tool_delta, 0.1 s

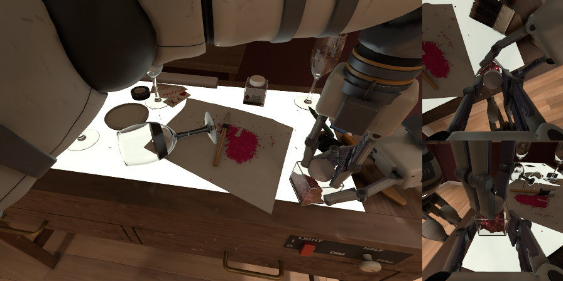R 198 304 216, -91 41 -8, -9 0 100, 56. L 178 256 214, 0 100 0, 80 0 -60, 37. Camera 333, 0 69 72, 100 0 0

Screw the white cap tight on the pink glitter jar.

R500499500503500499490 L500501501500500525489
